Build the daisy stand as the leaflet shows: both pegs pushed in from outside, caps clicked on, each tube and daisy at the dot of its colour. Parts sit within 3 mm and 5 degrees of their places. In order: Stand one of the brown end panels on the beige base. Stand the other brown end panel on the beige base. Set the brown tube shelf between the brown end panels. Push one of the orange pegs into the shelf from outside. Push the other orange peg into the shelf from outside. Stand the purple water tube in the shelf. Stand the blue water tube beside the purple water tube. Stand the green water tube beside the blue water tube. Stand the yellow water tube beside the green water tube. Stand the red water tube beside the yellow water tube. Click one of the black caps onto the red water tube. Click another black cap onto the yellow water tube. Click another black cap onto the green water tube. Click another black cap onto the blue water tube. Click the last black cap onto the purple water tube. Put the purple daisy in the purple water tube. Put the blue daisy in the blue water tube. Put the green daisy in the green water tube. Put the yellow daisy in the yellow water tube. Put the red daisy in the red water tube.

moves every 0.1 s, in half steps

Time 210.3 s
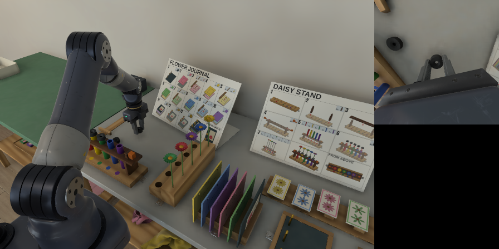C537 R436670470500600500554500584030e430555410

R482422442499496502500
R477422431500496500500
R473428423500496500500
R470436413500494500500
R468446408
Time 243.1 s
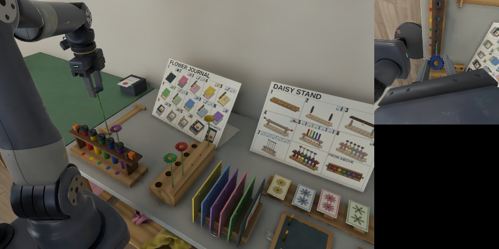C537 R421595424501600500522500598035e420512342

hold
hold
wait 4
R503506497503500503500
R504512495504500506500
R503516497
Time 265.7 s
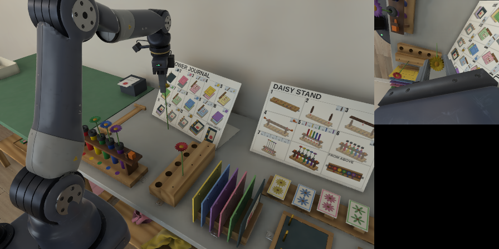C537 R469604448501600501502499600035e437523372

R396480509499498502500
R395480505
R393478500502496501500
R396478494
R396478488499498502500
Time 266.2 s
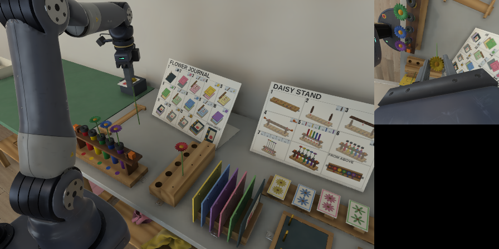C537 R440599449501600501499499600035e426519367

R397480481
R397480475499498502500
R398480469500496500500
R404480465
R414482467499498502500
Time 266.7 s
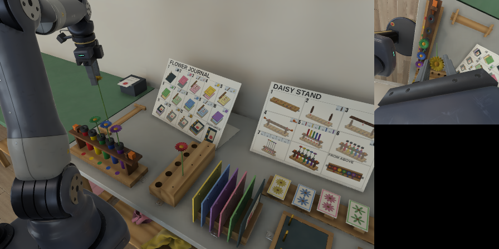C537 R412593442501600501497499600035e418516359

R429488472499498502500
R448498480
R469512486
R488520493
hold
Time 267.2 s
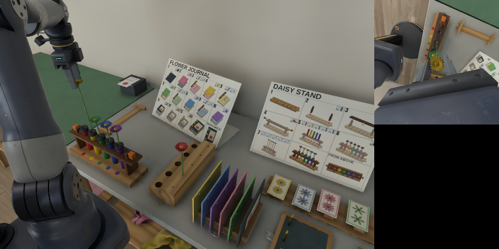C537 R399595437501600500496500600035e415515357

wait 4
R503500497
hold
hold
R503498499
hold
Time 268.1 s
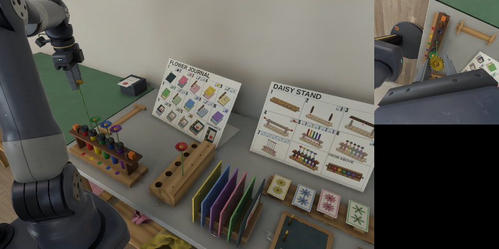C537 R400595437500600500496500600035e415515357

hold
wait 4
R500508500499500502500
R499518502498500506500
R501524503
R502528501
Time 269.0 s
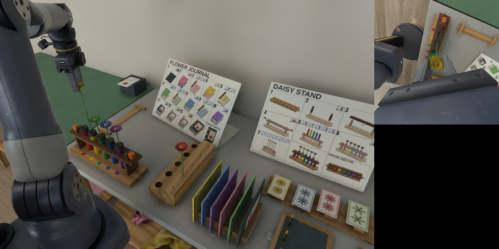C537 R399598438498600499496501600035e415516359

R501534498
R501546498
R501562498
R499576497
R499578497500500500500
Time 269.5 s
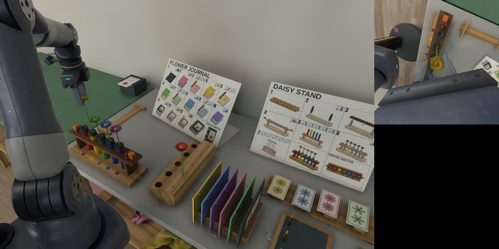C537 R399614438498600499496501600035e414518364

R502574496
R502558496
R501538498
R501526498
R502518496
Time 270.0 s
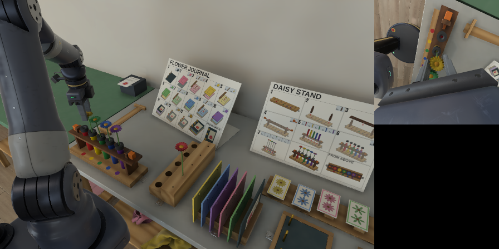C537 R399628438498600499496501600035e413520371

hold
R501502498500500500509
hold
hold
hold
hold
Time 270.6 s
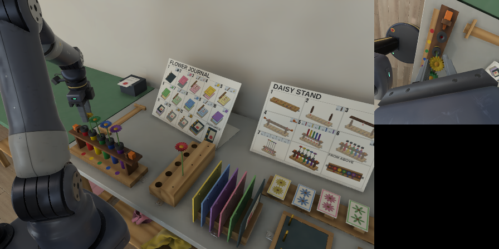C537 R399629438498600499496501600035e413521371

R502500496500500500513
hold
hold
hold
R503490499
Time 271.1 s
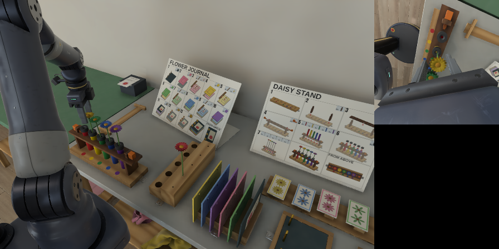C537 R399629437498600499496501600048e413521371

R503474499
R506464496
R515462491
R531472483
R554484471500502500500
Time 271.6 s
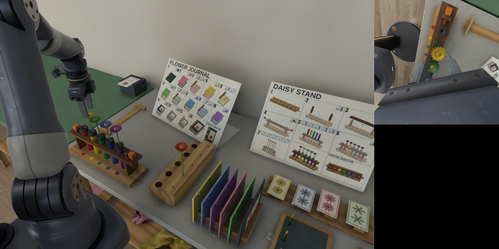C537 R404621435498600499496501600048e415518366

R573492462500502500506
R587494455501502498500
R595496452501502498500
R595496452501504498500
R595496452
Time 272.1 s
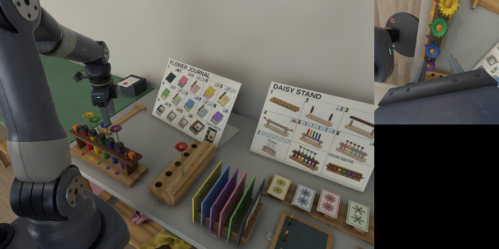C537 R428620423499600500499500600054e422515355

R598494451501502498500
R595494452
R595496452501502498500
R598496451501504498500
R595496452
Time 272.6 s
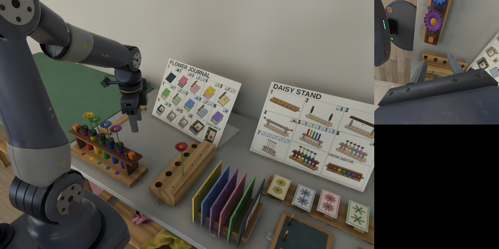C537 R454619410499600501501499600054e426513346

R598494451499502497500
R597494453499504497500
R595496452
R594498454500502500500
R586498459501502498500
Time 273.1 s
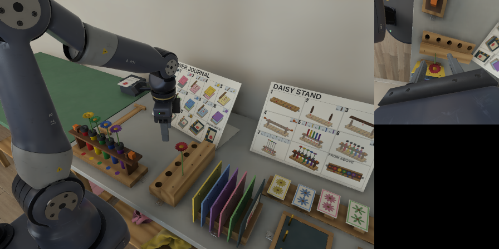C537 R477618399499600502504499600054e431514345

R572500466
R549508478
R527520488
R511520494
R503510497
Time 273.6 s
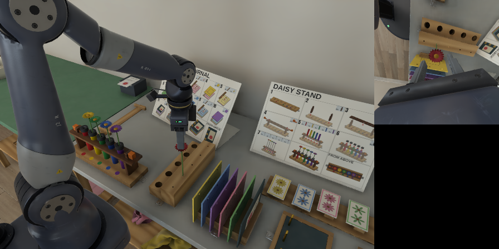C537 R489621393500600502504498600054e437515347

R501502498500502500500
hold
hold
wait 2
R497500501
hold
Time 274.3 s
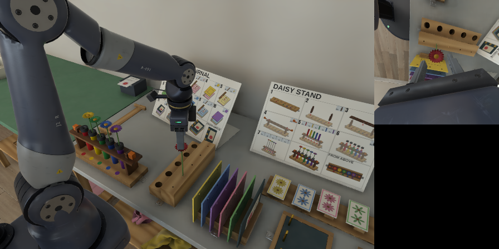C537 R489622394500600502505498600054e437515347

hold
hold
R498510499
R498522499
R498528499
R498526499500500500497
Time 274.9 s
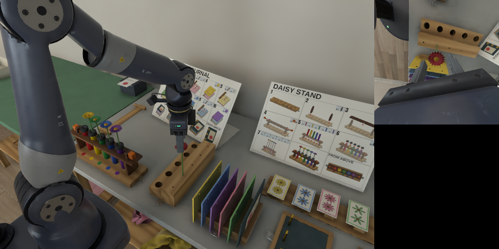C537 R489626394500600502505499600054e438515349

R498524499500500500496
R498522499
R500512500500500500497
hold
R501498498501500498497
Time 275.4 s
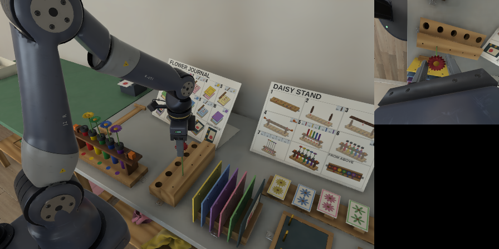C537 R488630394500600501505499600047e441516351

hold
R499498497500500500497
R500500500
hold
hold
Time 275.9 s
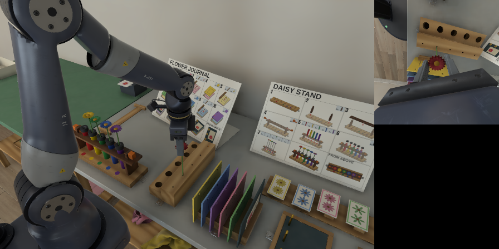C537 R488630394500600501505499600041e440516351

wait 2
R501500498500500500497
R501500498500500500496
R498500499500500500509
R498500499500500500497
hold
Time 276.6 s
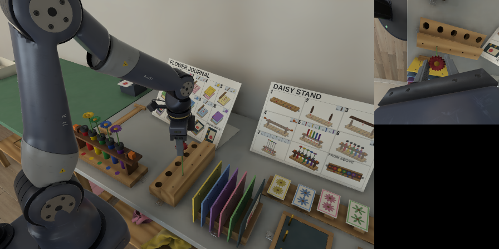C537 R488630394500600501505499600040e440516351

hold
hold
hold
R501480498
R501460498
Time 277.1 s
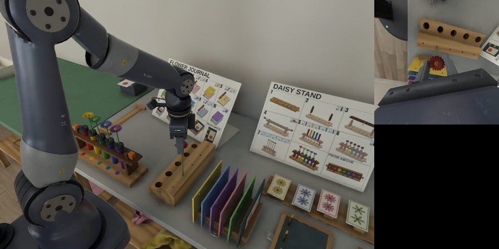C537 R489627394500600501505499600037e440516350

R500446500
R500438500
R501434503
R499440508
R494456530
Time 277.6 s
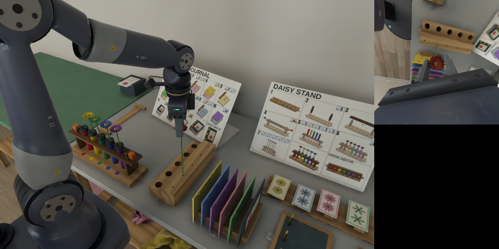C537 R488612394500600501505498600037e433514344

R490470554500502500500
R476480570500504500500
R459480578500506500500
R437480575
R420480568500504500500
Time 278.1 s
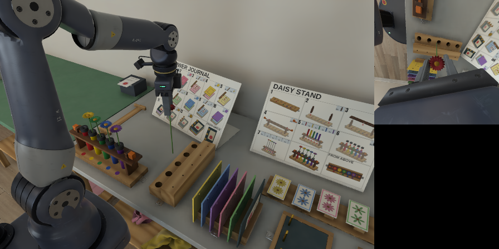C537 R479606413501600501508499600037e432514350

R411480559502504501500
R405482557502504501500
R405484553501504503500
R404484550499504502500
R402484549500504500500
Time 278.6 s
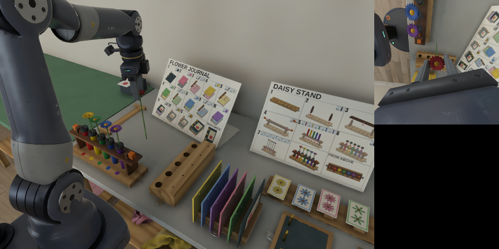C537 R450600430501600500513500599037e427514353

R401484548502504501500
R405482548501504503500
R405484548499504502500
R401484547
R400484544502502501500
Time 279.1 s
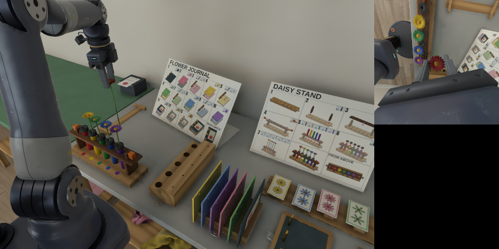C537 R423596443501600500516500599037e421516360

R398482539502504501500
R400484531499504502500
R402484514499506502500
R408486497
R423490482502504501500
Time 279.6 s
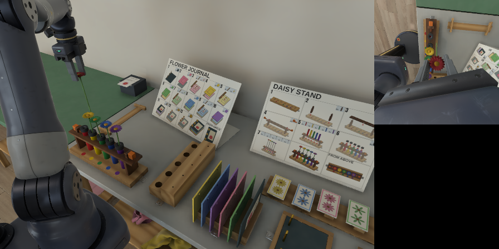C537 R396592448501600500520500598037e414519366

R441496475
R464508478499502502500
R481520488
R495516496
hold
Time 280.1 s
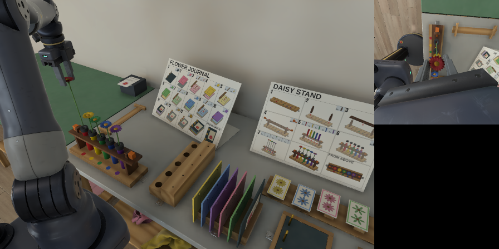C537 R389595444500600500521500598037e411518365

hold
hold
hold
hold
R503498497
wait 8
R503510497501500503500
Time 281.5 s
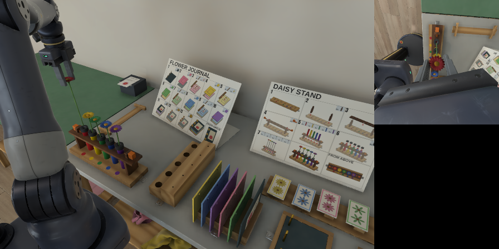C537 R389595444500600500521500598037e411518365

R506520496503500503500
R506524496
R503526497
R501534498
R501544498
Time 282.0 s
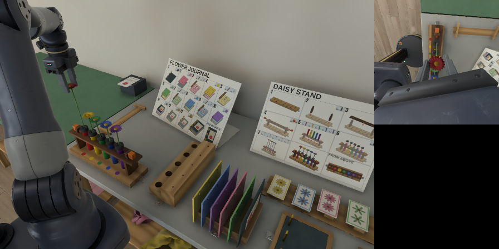C537 R389602444499600501521499598037e411518366

R501562498
R501576498
R501580498
R501574498
R501558498
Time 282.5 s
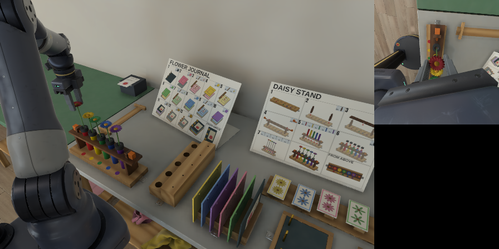C537 R389622444499600501521500598037e409522373

R501540498
R501526498
R501518498
hold
hold
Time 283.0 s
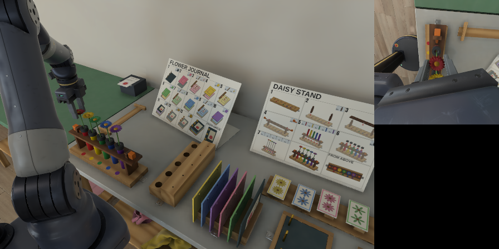C537 R389629444499600501521499598037e409523376

hold
R501502498499500502511
hold
hold
hold
R503490499
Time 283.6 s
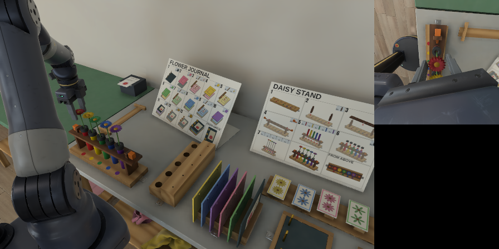C537 R389630444498600500521500598048e409524376

R503476499
R502462494
R503454488
R504448476
R507444459
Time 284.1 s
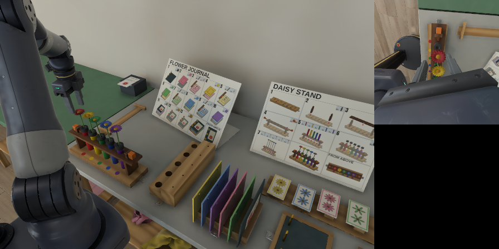C537 R390620442498600501521500598048e410520370

R510446448500500500540
R510452448500500500540
R508460457500500500540
R506470470500500500540
R503482482500500500540
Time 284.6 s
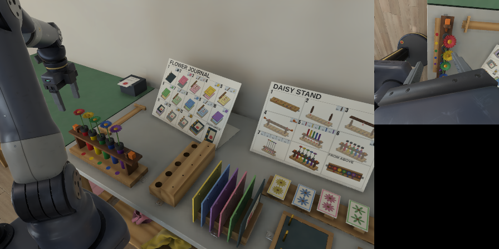C537 R392608430498600501522499598079e414515355

R502492490
hold
hold
hold
hold
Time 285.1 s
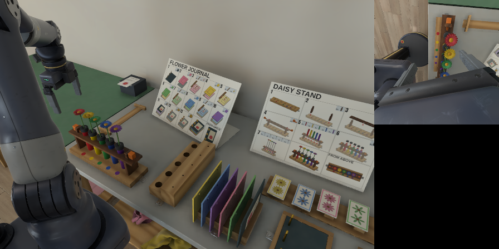C537 R392607429498600501522499598110e414515354

hold
hold
hold
hold
hold
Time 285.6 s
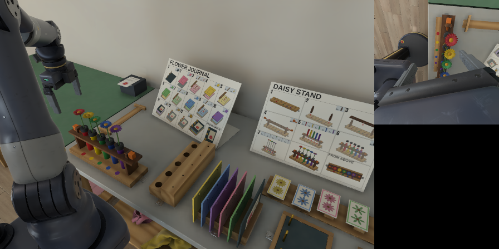C537 R392607429498600501522499598110e414515354

hold
hold
hold
hold
hold
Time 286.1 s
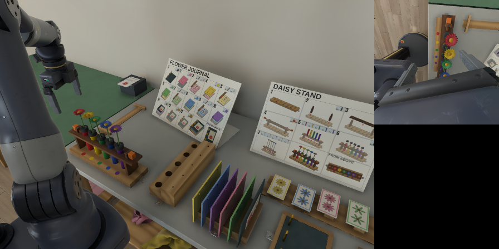C537 R392607429498600501522499598110e414515354

done
